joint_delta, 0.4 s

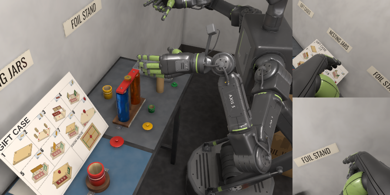R joints 79 62 -53 138 -145 78 -52, 486 -171 379, 67 61 -42, 73 -64 24, 72, tips 15 -12 123, 15 105 124, 6 44 74, -10 40 66, -22 39 60. L joints 42 65 6 131 64 -73 108, 453 270 434, 60 -75 -27, -79 -61 -4, 96, tips 15 12 123, 21 -106 124, 4 -106 125, -13 -107 122, -28 -104 102. Torso joints 369. Base. Camera 410 1065 942, 7 -75 -66, -100 -9 0

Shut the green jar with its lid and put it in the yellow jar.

R518429474481470589522487t500512501i500483499m500500500r500500501l500500500 L500500500499500500500500
